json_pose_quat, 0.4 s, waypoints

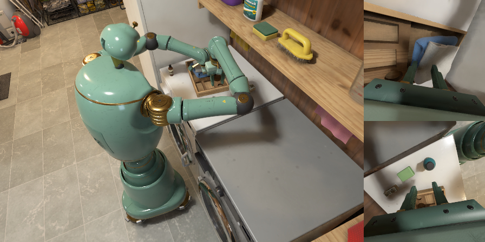R 452 -233 1038, 0 0 -100, -82 57 0, 39. L 613 -15 918, 43 34 -84, 48 70 53, 36. Base. Camera -267 -780 1831, 41 50 -77, 68 -72 -10
{"right": {"position": [0.452, -0.233, 1.038], "rotation": [0.000, -0.464, 0.886, 0.001], "gripper": 0.039}, "left": {"position": [0.613, -0.015, 0.918], "rotation": [0.158, 0.305, 0.908, 0.238], "gripper": 0.036}, "base": [0.000, 0.000, 0.000]}

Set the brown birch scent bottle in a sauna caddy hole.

{"right": {"rotation": [0.002, -0.465, 0.885, 0.000]}, "left": {"position": [0.598, -0.022, 0.957], "rotation": [0.152, 0.305, 0.917, 0.208]}}
